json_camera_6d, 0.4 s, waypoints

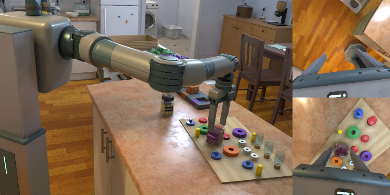R 290 113 1261, -6 92 38, 71 -23 66, 78. L -578 -379 1768, -5 92 38, 91 20 -36, 128. Base. Camera 668, 5 -92 -39
{"right": {"position": [0.290, 0.113, 1.261], "rotation": [-0.699, -0.310, 0.644, 0.712, -0.231, 0.662], "gripper": 0.078}, "left": {"position": [-0.578, -0.379, 1.768], "rotation": [0.413, -0.331, 0.849, 0.909, 0.203, -0.363], "gripper": 0.128}, "base": [0.000, 0.000, 0.000]}

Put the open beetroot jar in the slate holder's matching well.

{"right": {"position": [0.287, 0.151, 1.276], "rotation": [-0.699, -0.310, 0.644, 0.713, -0.234, 0.662], "gripper": 0.078}, "left": {"position": [-0.578, -0.379, 1.768], "rotation": [0.413, -0.331, 0.848, 0.909, 0.202, -0.364], "gripper": 0.128}, "base": [0.000, 0.000, 0.000]}
